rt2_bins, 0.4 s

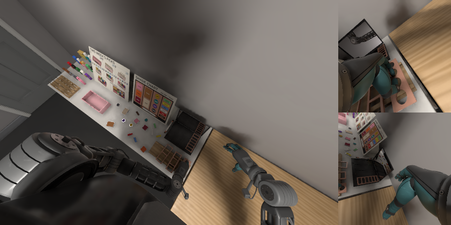R 379 -233 264, 0 1 -100, 70 71 1, 96, tips 15 -12 123, 21 106 124, 4 106 125, -13 107 122. L 196 -94 13, 0 -1 -100, -100 -2 0, 4, tips 17 -33 107, 18 -61 108, 7 -44 74, -10 -40 66. Base. Head 35 69. Camera 206 32 897, 30 21 -93, 57 -82 0

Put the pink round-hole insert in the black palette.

0 128 128 128 128 128 128 0 128 128 128 128 128 128 128 128 128 128 128 128 128 128 126 128 128 128 255 128 124 128 129 135 128 128 128 128 128 128 128 128 128 128 128 128
